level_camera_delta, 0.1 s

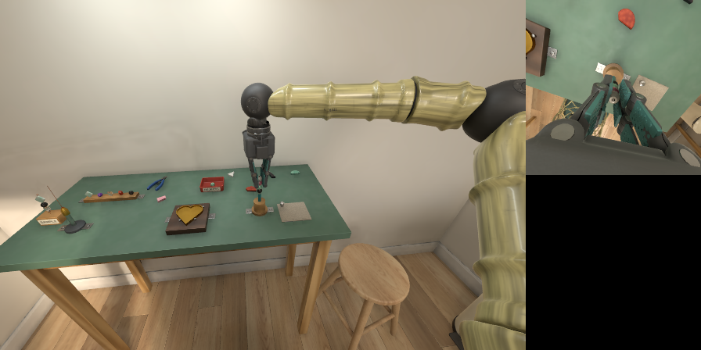R -11 336 520, 0 100 0, 98 0 22, 13. Camera 468, 0 53 85, 100 0 0

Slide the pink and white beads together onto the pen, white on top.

R500500500500500500496
